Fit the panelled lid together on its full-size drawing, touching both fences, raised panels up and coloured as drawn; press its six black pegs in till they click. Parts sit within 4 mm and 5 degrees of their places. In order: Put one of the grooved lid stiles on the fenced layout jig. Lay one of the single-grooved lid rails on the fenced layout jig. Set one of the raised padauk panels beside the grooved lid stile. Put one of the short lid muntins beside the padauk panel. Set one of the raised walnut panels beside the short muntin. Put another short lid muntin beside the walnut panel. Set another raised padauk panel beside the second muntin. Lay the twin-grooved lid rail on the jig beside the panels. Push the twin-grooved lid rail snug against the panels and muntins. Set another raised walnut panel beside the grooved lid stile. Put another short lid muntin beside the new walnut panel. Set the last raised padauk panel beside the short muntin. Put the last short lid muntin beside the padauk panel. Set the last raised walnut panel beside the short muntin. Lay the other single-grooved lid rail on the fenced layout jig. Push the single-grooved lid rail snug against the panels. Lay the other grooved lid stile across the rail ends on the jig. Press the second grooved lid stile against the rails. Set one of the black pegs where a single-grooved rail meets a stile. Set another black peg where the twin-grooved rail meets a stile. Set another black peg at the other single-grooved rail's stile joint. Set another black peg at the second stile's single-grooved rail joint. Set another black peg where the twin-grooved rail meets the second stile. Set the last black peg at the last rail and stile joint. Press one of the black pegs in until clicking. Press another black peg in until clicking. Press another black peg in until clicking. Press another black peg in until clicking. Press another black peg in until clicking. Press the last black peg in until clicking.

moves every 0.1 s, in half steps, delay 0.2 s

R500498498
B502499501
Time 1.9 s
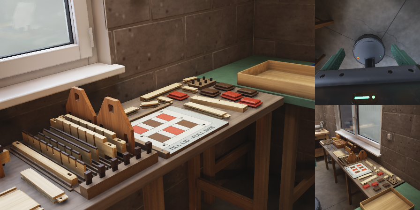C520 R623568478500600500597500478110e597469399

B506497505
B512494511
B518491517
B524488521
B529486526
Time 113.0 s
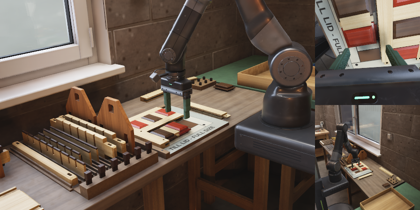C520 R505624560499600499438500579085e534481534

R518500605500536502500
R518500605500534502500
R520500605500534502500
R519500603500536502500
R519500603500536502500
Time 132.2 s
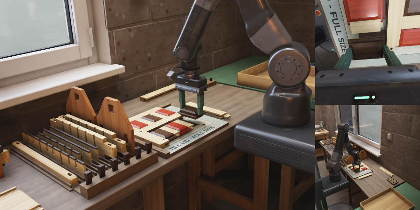C520 R518625565500600500430500571071e539479540

R502532500
R502538500
R500534498
R498520494
R494506492
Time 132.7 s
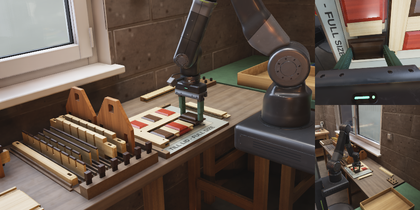C520 R518631565500600500430500571071e533483542

R493500490
R493500490
hold
hold
R500498500
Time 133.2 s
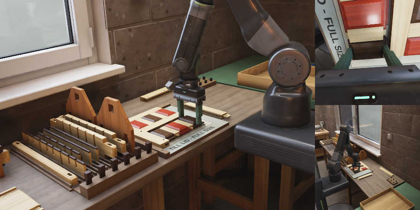C520 R516633562500600500430500571071e529485541

hold
R502500498500500500510
R502500500500500500506
hold
hold
R502494500
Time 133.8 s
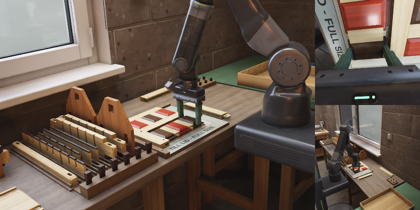C520 R516633562500600500430500571080e529485541

R504466502
R506440508500502502470
R513448519500522502500
R518470531500546500500
R520484541500560498500
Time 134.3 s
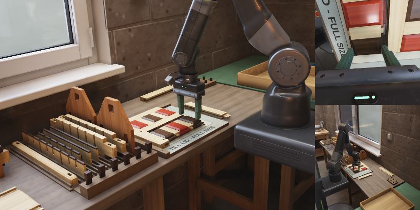C520 R516626563500600500430500571056e536480539

R524488547500564500500
R527488549500566500500
R527488549500566500500
R527488549500564500500
R527488551500564500500
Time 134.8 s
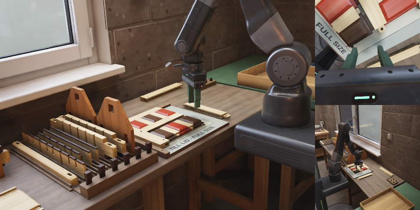C520 R522621574500600500476500597047e544477545

R527488551500564500500
R527488549500564500500
R527488549500564498500
R524488547502564498500
R522490541502556500500
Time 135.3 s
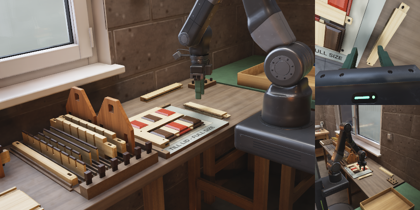C520 R529618588499600499536501593047e550477552

R518492533500544500500
R511494517500526500500
hold
hold
R500500500
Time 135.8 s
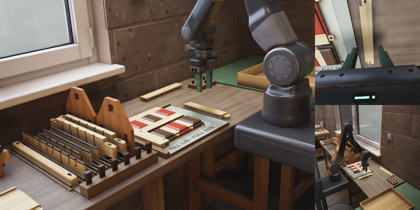C520 R534615598500600500573501568047e554477556

R500504500
R502524500
R502548498
R502564498
R500566498
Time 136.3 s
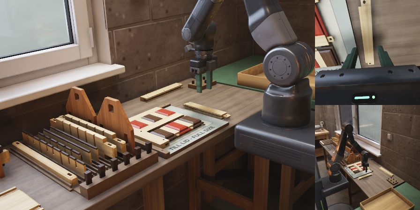C520 R534618598500600500574500568047e552478557

R502562500
R502552500
R502530498
hold
hold
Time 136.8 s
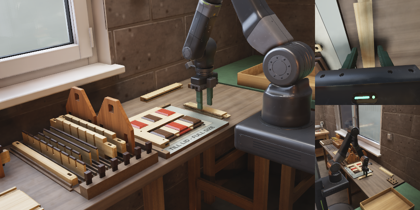C520 R534634598500600500574500568047e541488569

R502498500500500500476
hold
hold
hold
hold
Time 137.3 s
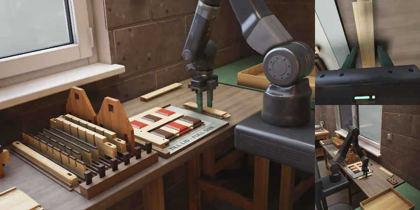C520 R534636598500600500574500568045e540489569

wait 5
R500498496
hold
hold
hold
R502466498
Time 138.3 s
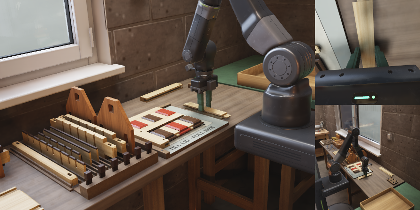C520 R534636597500600500573500568033e540489569

R500434494500502500500
R495436476500514500500
R490458456500530500500
R481480437500546500500
R478494421500558500500
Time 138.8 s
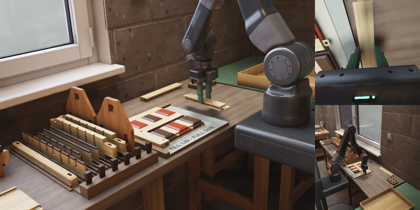C520 R533625594500600500578500562033e546482561

R475500413500564500500
R473500411500566500500
R475502411498566500500
R475502411498566502500
R475500411500566502500
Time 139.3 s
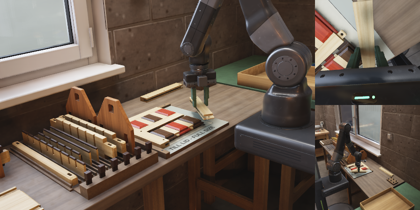C520 R526623573501600501599499511033e544478547

R473500411500566502500
R473502411498566500500
R473502413498566500500
R478500425500558502500
R483500441500546502500
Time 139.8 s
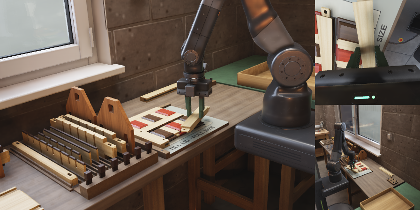C520 R519624549500600500587500451033e540477531

R490500466498526500500
R497500488
hold
hold
hold
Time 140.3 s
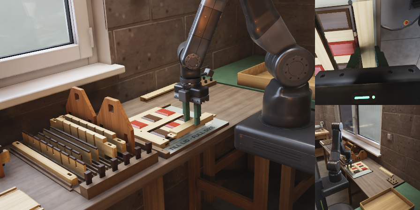C520 R516624538500600500571500429033e539477522

hold
R500500502
hold
R502498502
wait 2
R502516500
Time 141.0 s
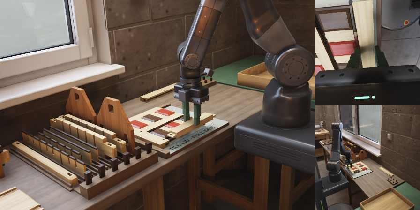C520 R516624538500600500571500429033e539478522

R502534500
R500540500
R500534500
R498520498
R496506494
